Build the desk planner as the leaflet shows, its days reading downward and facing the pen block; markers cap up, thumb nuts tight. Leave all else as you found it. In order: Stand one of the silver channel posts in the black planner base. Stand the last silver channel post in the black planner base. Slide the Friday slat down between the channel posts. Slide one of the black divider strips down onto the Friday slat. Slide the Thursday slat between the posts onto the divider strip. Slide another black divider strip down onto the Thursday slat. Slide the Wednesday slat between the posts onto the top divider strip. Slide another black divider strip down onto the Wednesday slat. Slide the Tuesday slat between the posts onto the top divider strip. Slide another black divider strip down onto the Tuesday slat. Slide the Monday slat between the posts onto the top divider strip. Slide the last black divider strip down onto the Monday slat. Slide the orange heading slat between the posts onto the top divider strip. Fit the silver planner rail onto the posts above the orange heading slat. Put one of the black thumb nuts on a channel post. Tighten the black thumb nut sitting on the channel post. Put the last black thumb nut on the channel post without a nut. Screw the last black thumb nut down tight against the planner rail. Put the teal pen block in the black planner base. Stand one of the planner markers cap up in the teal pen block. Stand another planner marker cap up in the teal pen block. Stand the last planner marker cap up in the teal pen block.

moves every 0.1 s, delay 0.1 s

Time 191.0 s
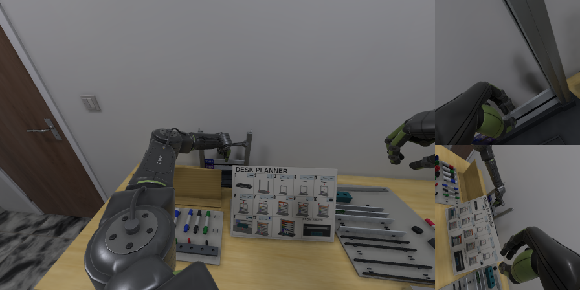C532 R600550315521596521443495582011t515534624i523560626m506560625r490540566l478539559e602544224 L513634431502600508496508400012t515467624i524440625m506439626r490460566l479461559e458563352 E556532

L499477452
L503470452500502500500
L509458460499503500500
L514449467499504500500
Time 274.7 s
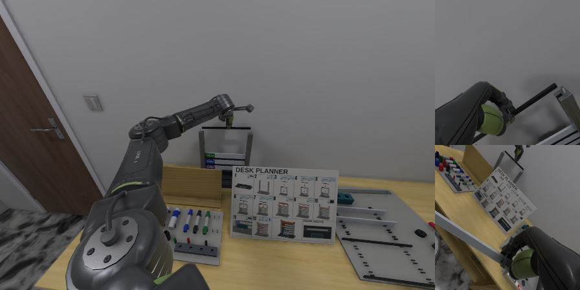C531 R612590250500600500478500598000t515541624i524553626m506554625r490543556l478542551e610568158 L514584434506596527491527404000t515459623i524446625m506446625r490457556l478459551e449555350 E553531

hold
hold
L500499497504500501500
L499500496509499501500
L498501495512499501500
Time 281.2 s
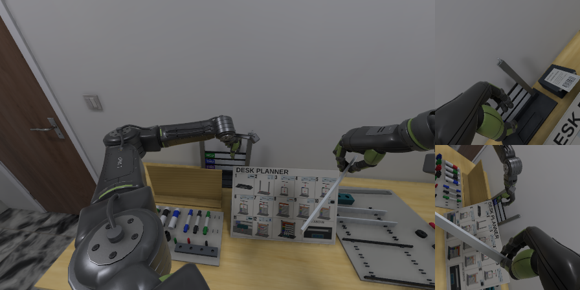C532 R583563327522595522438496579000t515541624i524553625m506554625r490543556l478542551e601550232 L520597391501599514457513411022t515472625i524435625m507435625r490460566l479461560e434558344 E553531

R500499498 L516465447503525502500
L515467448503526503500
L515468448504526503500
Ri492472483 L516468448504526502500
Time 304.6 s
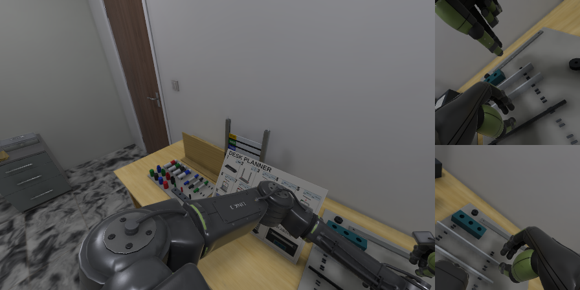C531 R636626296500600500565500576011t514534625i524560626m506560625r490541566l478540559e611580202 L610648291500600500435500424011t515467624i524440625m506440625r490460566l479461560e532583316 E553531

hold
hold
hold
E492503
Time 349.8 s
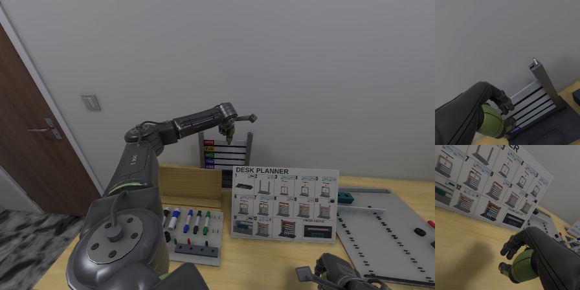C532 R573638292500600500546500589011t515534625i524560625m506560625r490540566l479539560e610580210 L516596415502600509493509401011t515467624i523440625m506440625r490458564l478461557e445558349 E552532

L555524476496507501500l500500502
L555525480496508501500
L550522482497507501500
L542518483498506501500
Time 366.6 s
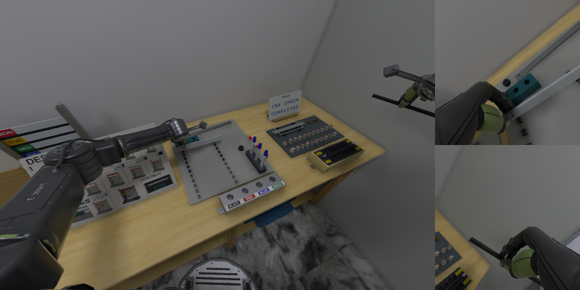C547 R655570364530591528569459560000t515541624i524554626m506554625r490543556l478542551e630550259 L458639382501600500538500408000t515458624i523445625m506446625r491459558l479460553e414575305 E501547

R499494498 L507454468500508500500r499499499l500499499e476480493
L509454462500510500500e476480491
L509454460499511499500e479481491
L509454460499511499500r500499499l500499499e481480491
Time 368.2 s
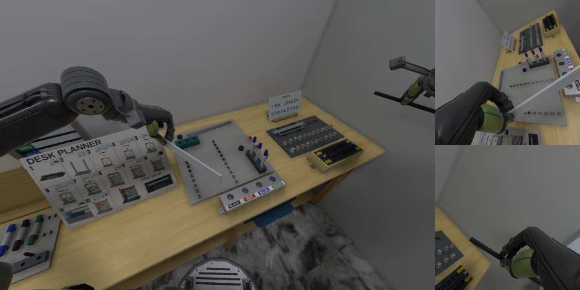C547 R655568364528592526570462560000t515541624i524554626m506554625r490543556l478542551e629549261 L460582333500600500436500423000t515458624i523445625m506445625r490458556l478458551e379552280 E501547

L482502499500529499500
L485502498500525500500
R499497499 L489501498500518500500
L493501498500511500500
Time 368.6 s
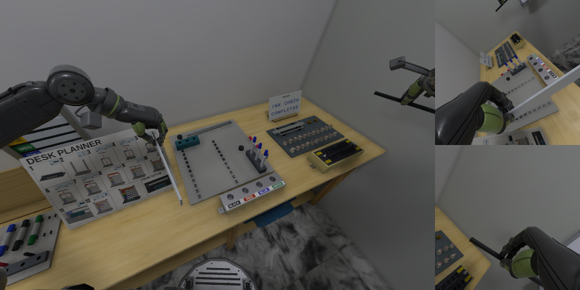C547 R656568364528592526570462560000t515541624i524554626m506554625r490543556l478542551e629549261 L453583333500600500411500454000t515458624i523446625m506445625r490458556l478458551e376553275 E501547

hold
L499499499500501500500
L499499499
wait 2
Lt509453465r500499500
hold
R500498498
hold
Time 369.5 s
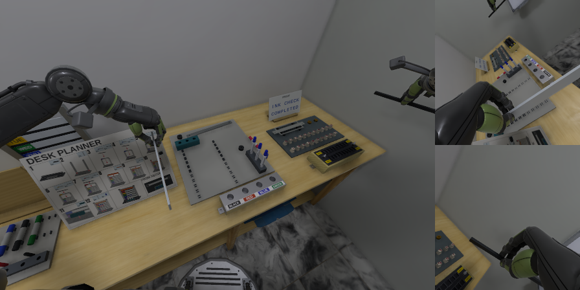C547 R655568364528592526570462560000t515541624i524554626m506554625r490543556l478542551e629548261 L452584333500600500408500460000t515458624i523446625m506446625r490457556l478458551e376554275 E501547

Rt509549464
hold
B500501501
B498506509
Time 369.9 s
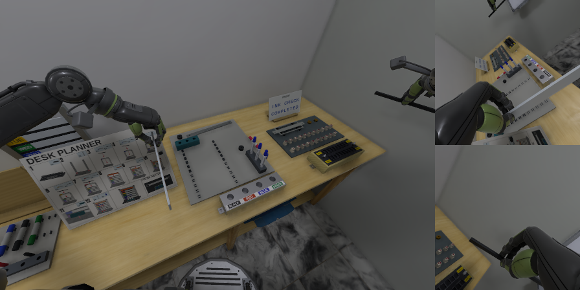C547 R656568364528592526570462560000t515541624i524554625m506554625r490543556l478542551e629548261 L452584333500600500408500460000t515458624i523446625m506446625r490457556l478458551e376554275 E501547

B496515525
B493526542
B490534555
B488538562
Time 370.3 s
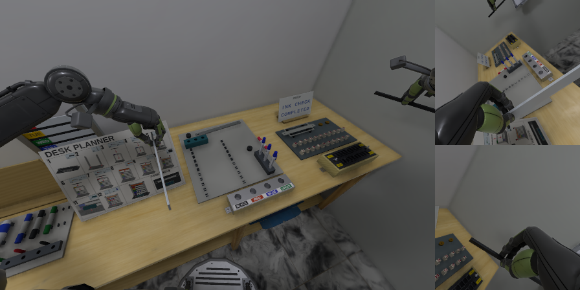C547 R654569364527593526570463560000t515541624i524554625m506554625r490543556l478542551e626548260 L450584333499600500408499460000t515458624i523445625m506446625r490457556l478458551e373554274 E501547

B487539563
B488536559
B491529548
B494520533
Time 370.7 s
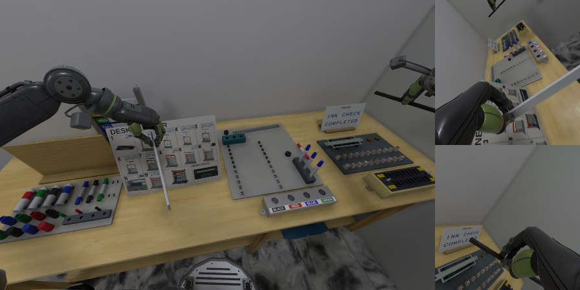C547 R656567364528592526570462560000t515541624i524554625m506554625r490543556l478542551e631548260 L452584333501600500408501460000t515458624i523446625m506446625r490457556l478458551e378554274 E501547

B498509516
R505503501500500501500 B500506510
R504502501 B501512521
B501524539
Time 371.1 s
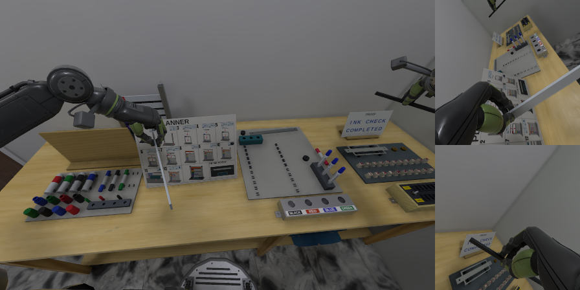C547 R657568364528593526570462560000t515541624i524554625m506554625r490543556l478542551e630549262 L452584333500600500408500460000t515458624i523446625m506446625r490457556l478458551e377554276 E501547

B501534554
B501540562
B501542564
B501539561
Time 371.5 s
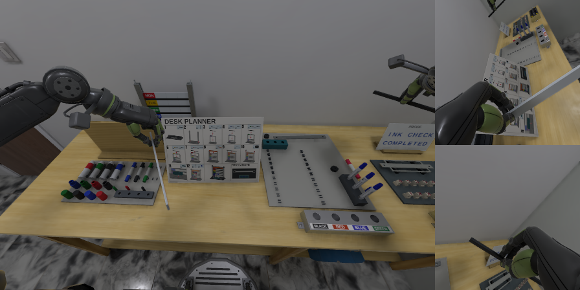C547 R654568364527593526570462560000t515541624i524554625m506554625r490543556l478542551e628548261 L450584333500600500408500460000t515458624i523446625m506446625r490457556l478458551e374554273 E501547

B500532551
B500522536
B500511518
Lt508453466i493529483 B501506510
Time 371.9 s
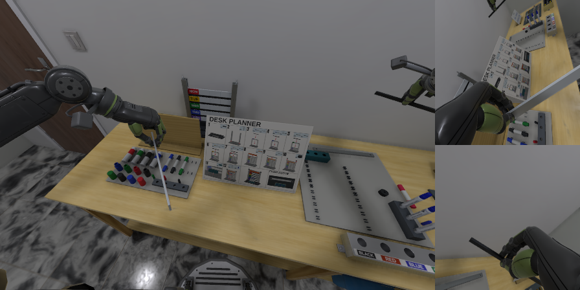C547 R656567364528592526570462560000t515541624i524554625m506554625r490543556l478542551e631548260 L452584333501600500408501460000t515458624i523446625m506446625r490457556l478458551e378554274 E501547

B504510518
B508521535
B512531550
B514538560
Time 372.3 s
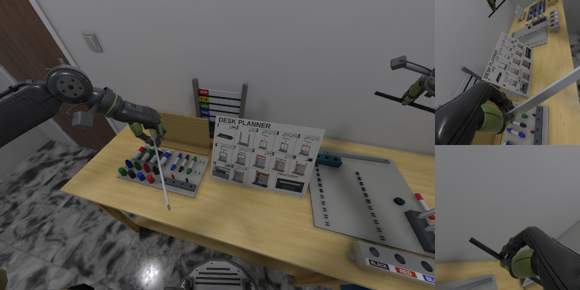C547 R655569365526593526571463560000t515541624i524554625m506554625r490543556l478542551e626549262 L451583334499600501408499460000t515458624i524446625m506445625r490457556l478458551e373554276 E501547

B514540564
B513539562
B511533554
B508524540
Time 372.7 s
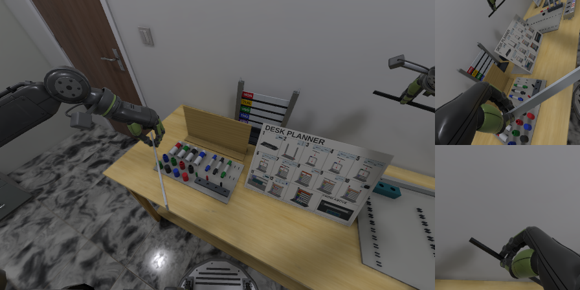C547 R655568364528593526570462561000t515541624i524554625m506554625r490543556l478542551e630548260 L451584333501600500408501460000t515458624i524446625m506445625r490457556l478458551e377554273 E501547

B505514524
B503506511
B505506514
B511513529
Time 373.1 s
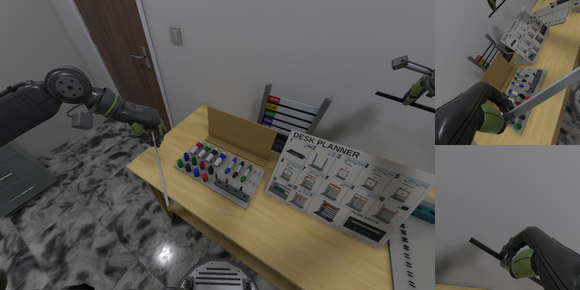C547 R657567364528592526570462560000t515541624i524554625m506554625r490543556l478542551e631548260 L452584333501600500408501460000t515458624i524446625m507445625r490457556l478458551e377554275 E501547

B518522547
B523529559
B525532565
B525531563
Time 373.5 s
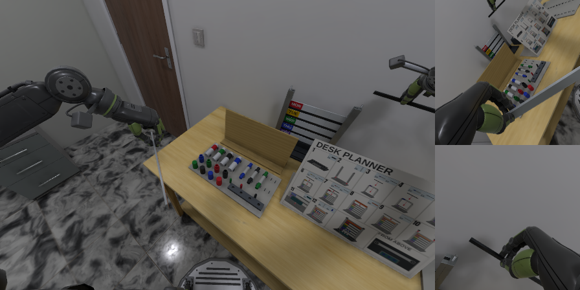C547 R654568365527593526570462560000t515541624i524554625m506554625r490543556l478542551e627548263 L450584334500600500408500460000t515458624i524446625m507445625r490457556l478458551e373554275 E501547

B522528557
R506499492 B517522545
B511514530
B504506513
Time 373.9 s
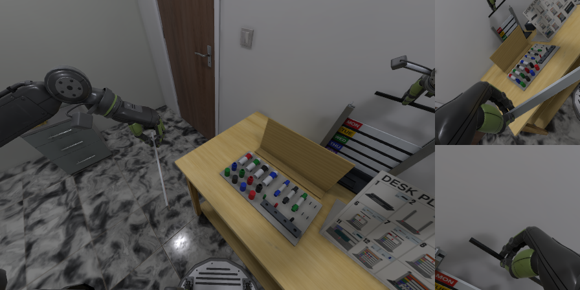C547 R656568363528593526570462560000t515541624i524554625m506554625r490543556l478542551e631548259 L452584332501600500408500460000t515458624i524446625m507445625r490457556l478458551e377553273 E501547

hold
hold
hold
hold
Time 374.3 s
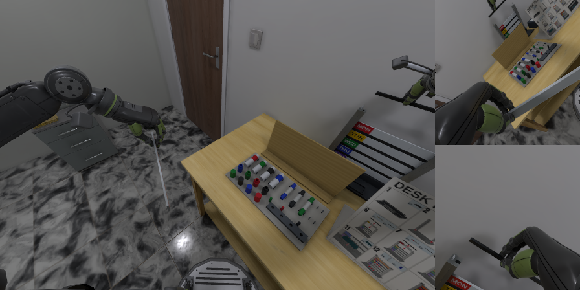C547 R656568364527593526570462560000t515541624i524554625m506554625r490543556l478542551e629548261 L452583333500600501408500460000t515458624i524446625m507445625r490457556l478458551e376554275 E501547

hold
hold
hold
hold
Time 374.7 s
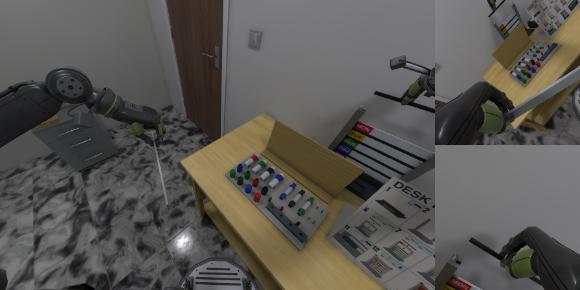C547 R656568364527593526570462560000t515541624i524554625m506554625r490543556l478542551e629548261 L452584333500600500408500460000t515458624i524446625m507445625r490457556l478458551e376554275 E501547

Lt509454467m497526482
E498499
E483495
E454487
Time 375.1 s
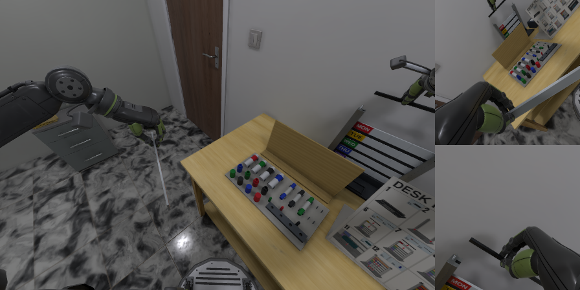C547 R655568364527593526570462560000t515541624i524554625m506554625r490543556l478542551e629549261 L451584333500600500409500460000t515459624i524446625m507446625r490457556l478458551e376554275 E501547

E420478
E390470
E371464
Rt510549465i492470482m498474481 E366463
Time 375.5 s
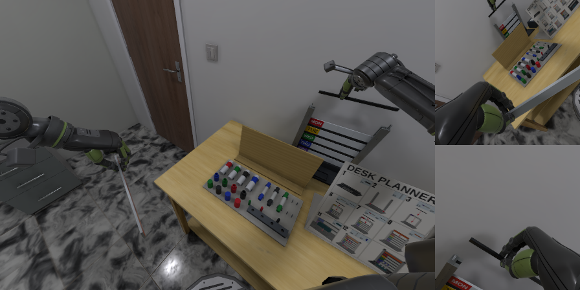C542 R612570401519593533551462578000t515541624i524554625m506554625r490543556l478542551e615550295 L425585314500600500423500436000t515459624i524446625m507446625r490457556l478458551e369555237 E485542

E375465
E399472
E434482
hold
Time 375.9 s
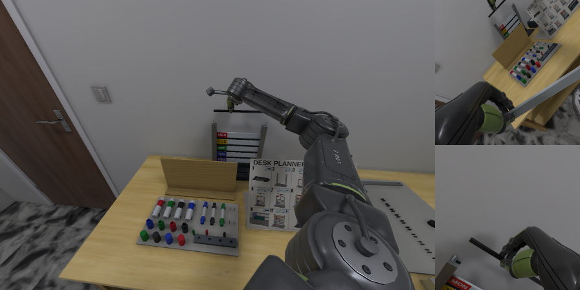C534 R507573433499593538503462593000t515541624i524554625m506554625r490543556l478542551e565553344 L392589262500600500468500405000t515459624i524446625m507446625r490457556l478458551e384558166 E454534

hold
hold
hold
hold
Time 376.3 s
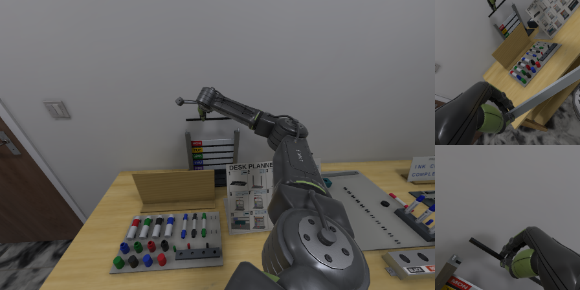C532 R482574432495593537492462592000t515541624i524554625m506554625r490543556l478542551e550554350 L388589248500600500479500402000t515459624i524446625m507446625r490457556l478458551e392559153 E447532

hold
R501503499498500500500
R501509500495500500500
R501515501492499500500
R502517501490499500500
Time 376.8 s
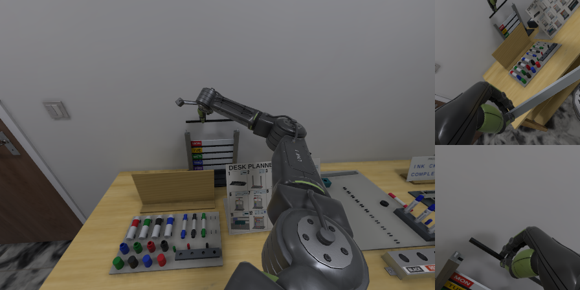C532 R482577432495594533492467594000t515541624i524554625m506554625r490543556l478542551e550554351 L388589248500600500479500402000t515459624i524446625m507446625r490457556l478458551e392559153 E447532

R502515501491500500500
R502511500493500500500
R501505499
R501500498
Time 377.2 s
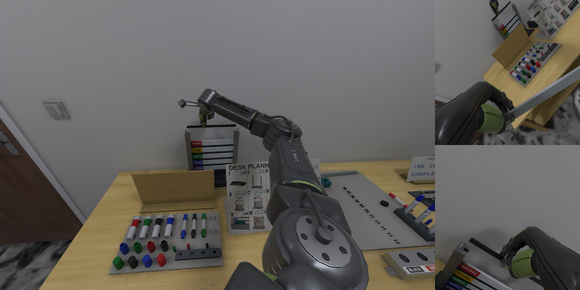C532 R483583433495598521491479597000t515541624i524554625m506554625r490543556l478542551e547555351 L389589248500600500479500402000t515459624i524446625m507446625r490457556l478458551e392559152 E447532

hold
hold
R501500497504500500500
R501502496508501500500
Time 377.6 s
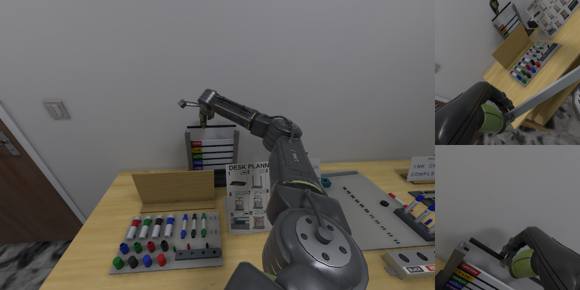C532 R483584433494598521491478597000t515541624i524554625m506554625r490543556l478542551e547555351 L389589248500600500479500402000t515459624i524446625m507446625r490457556l478458551e392559153 E447532

R502503495512501500500
R502504494514501499500
R502505493514501499500
R502505494514500500500
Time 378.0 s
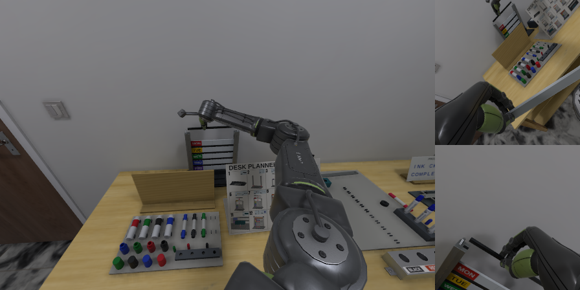C532 R484586431496592539492461592000t515541624i524554625m506554625r490543556l478542551e553557350 L388589248500600500479500402000t515459624i524446625m507446625r490457556l478458551e392559153 E447532

R501504495512500500500
R501503495510500500500
R501504497
R501505498
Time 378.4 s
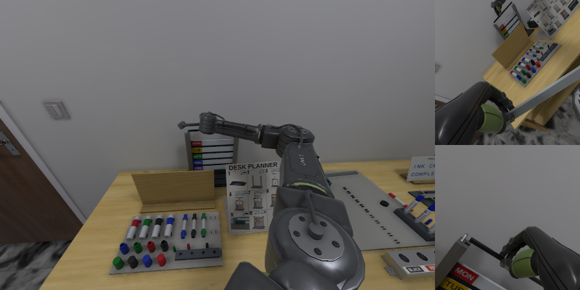C532 R484588430496584554492446584000t515541624i524554625m506554625r490543556l478542551e557559349 L388589248500600500479500402000t515459624i524446625m507446625r490457556l478458551e392559153 E447532

R500505499
R500504499 Li492529482
R498502498
R496501498
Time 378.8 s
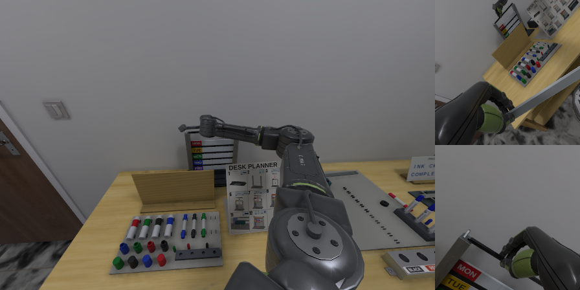C532 R484590430496584554492446584000t515541624i524554625m506554625r490543556l478542551e557560348 L388589248500600500479500402000t515459624i524446625m507446625r490457556l478458551e392559153 E447532

R497501498500501501500
R500501498500501502500
R501501499499500502500
R502501499497500501500
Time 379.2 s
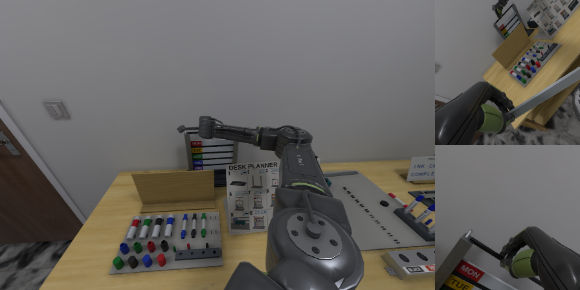C532 R483591430495584554494446584000t515541624i524554625m506554625r490543556l478542551e556560349 L388589248500600500479500402000t515459624i524446625m507446625r490457556l478458551e392559153 E447532

R502500501493500500500
R502500502488500499500
R501500503485500498500
R501500504483500498500
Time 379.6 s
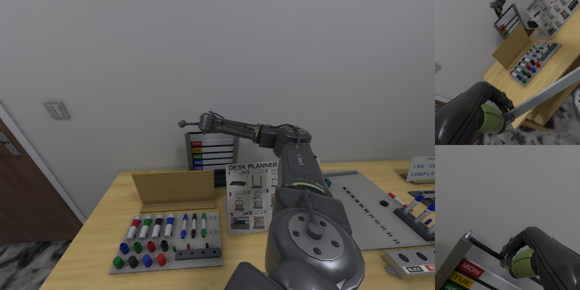C532 R483591431495591542494458590000t515541624i524554625m506554625r490543556l478542551e555559349 L388589248500600500479500402000t515459624i524446625m507446625r490457556l478458551e392559153 E447532

R501500504482500499500
R500500503483500499500e481492505 Le499500501
R500498501489500499500
hold
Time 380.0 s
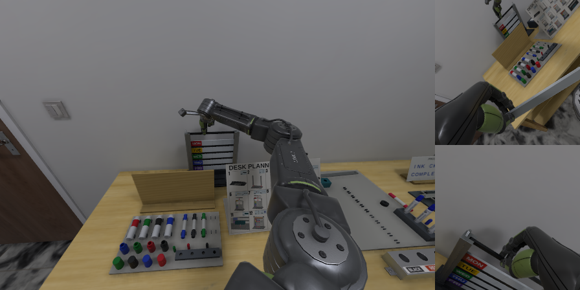C532 R483592432497598518493482598000t515541624i524553625m506554625r490543556l478542551e548557351 L388589248500600500479500402000t515459624i524446625m507446625r490457556l478458551e392559153 E447532

hold
hold
hold
hold
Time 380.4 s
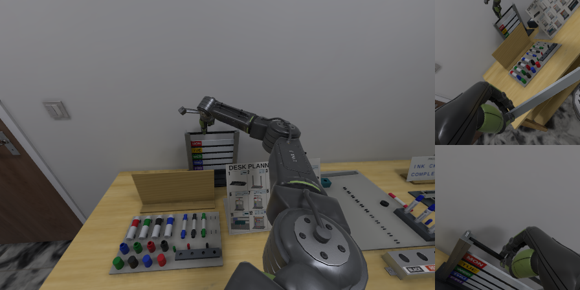C532 R483592432497599517493483598000t515541624i524553625m506554625r490543556l478542551e547556351 L389589248500600500479500402000t515459624i524446625m507446625r490457556l478458551e392559153 E447532

hold
R500500500495500500500
R500503501491500499500
R499507501489500499500
R499511501490499499500
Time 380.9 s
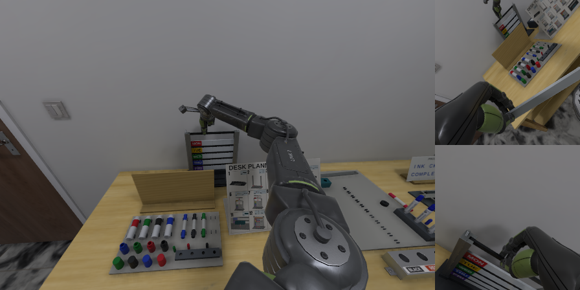C532 R483593432497599510493490599000t515541624i524553625m506554625r490543556l478542551e544556352 L388589248500600500479500402000t515459624i524446625m507446625r490457556l478458551e392559153 E447532

R500514500494499499500
R501515499
R501512498
R501508498t509548466
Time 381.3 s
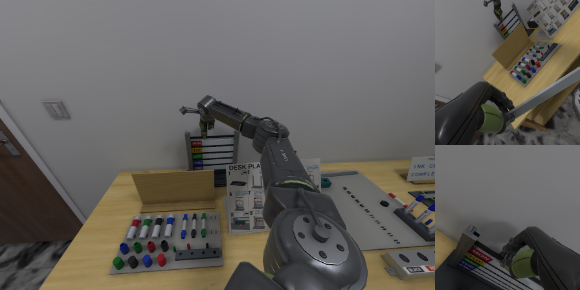C532 R483599432499600500492500600000t515541624i524554625m506554624r490543556l478542551e540557353 L389589248500600500479500402000t515459624i524446625m507446625r490457556l478458551e392559152 E447532

R501503499
hold
hold
hold
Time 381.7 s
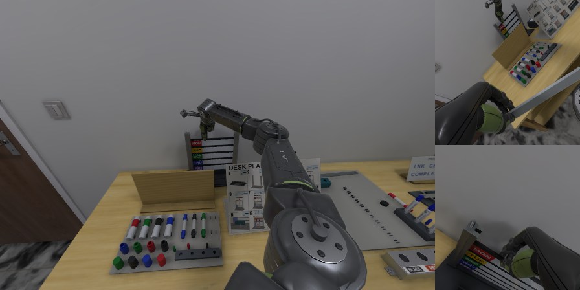C532 R483602432499600500492500600000t515541624i524553625m506554624r490543556l478542551e540558353 L388589248500600500479500402000t515459624i524446625m507446625r490457556l478458551e392559153 E447532

Rt507539477i494477488m498479486 L504497506500502500500
Rt502515495i498492497m499492496 L509495515500503499500
Rt500499500i500501500m500501500 L514491526501505499500
Rt500497500i500503500m500503500 L518488536502508499500
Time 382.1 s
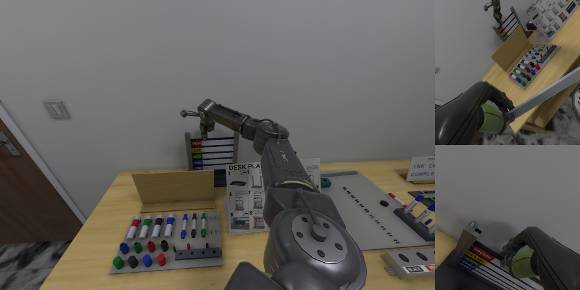C532 R483602432499600500492500600000t515539625i524554626m506554625r490543556l478542551e540558353 L391588253501600500476500403000t515459624i524446625m507446625r490457556l478458551e390559156 E447532

Rt500496499i500505500m500505500 L522485544502510499500
R500498499t500488499i501512499m500513500r500498503l501499504e500500500 L526484550501511498500t509454468i492530481e489493555
R501490499i500510499m500511500r500499503l500499503e499496500 L528483551501511498500e494492558
R501479498t500493500i500506500m500505500r500498507l501498505e497496500 L527483550502511499500e498492558
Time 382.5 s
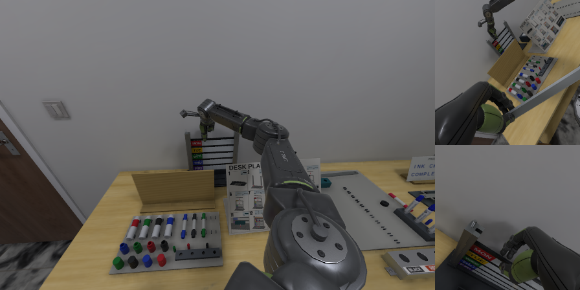C532 R483601432499600500492500600017t515531624i524563625m506564625r490542558l478541553e540558352 L401582273503600502462503408000t515459624i524446625m507446625r490457556l478458551e385557176 E447532

R500469495500499500500t500499501r500500504l500499503e498490499 L527483550503511499500e503492558
R498466489500496500500r500500504 L526484549502510498500e508492559
R493470474500489500500r500500502l500500502 L523485545502509498500e512491555
R488480458500481500500r500500502e524499495 L521487539502509499500
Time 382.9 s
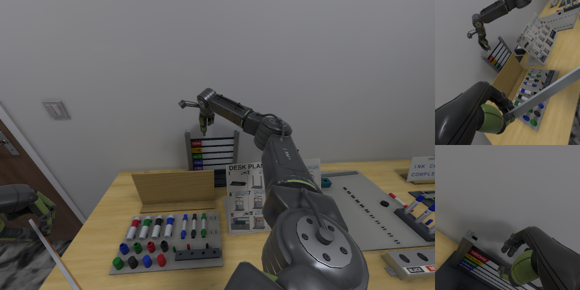C532 R483589429499600500488500599023t515528625i524566625m506566625r490541563l478540556e541554352 L412575296506600503447506415000t515459624i524446625m507446625r490457556l478458551e386554201 E447532

R487485447500475500500m500499501r500500502l501500502e528499494 L516490527502506500500
R484486440500471500500e527500493 L510491517502504499500
R482489437500470500500r500499501l501500501e520501494 L504497507
R481488437500470500500l500500501
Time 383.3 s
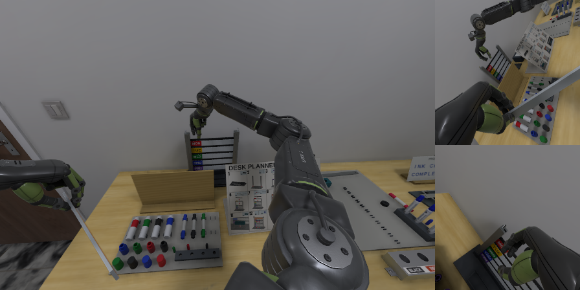C532 R476584406499600500451499587023t515528625i524566625m506565626r490541565l478539558e552554349 L418572307508600504440508420000t515459624i524446625m507446625r490457556l478458551e390550216 E447532

R482489437500470500500
R482489438500470500500
R482489438499469500500
R483489438499470500500
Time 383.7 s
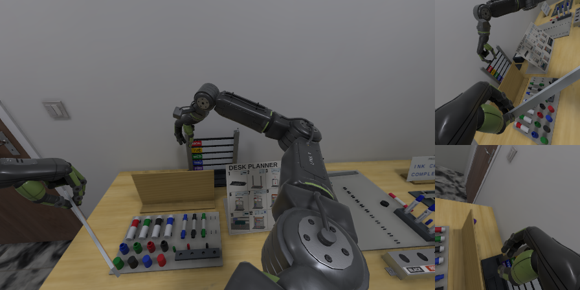C532 R468579380499600501418499558023t515528625i524566625m506565626r490540566l478539559e558554348 L418572307508600505440508420000t515459624i524446625m507446625r490457556l478458551e391550217 E447532

R482489438499470500500
R482488437500470500500
R482488437500470500500e483493505
R482489438499470500500e479492506
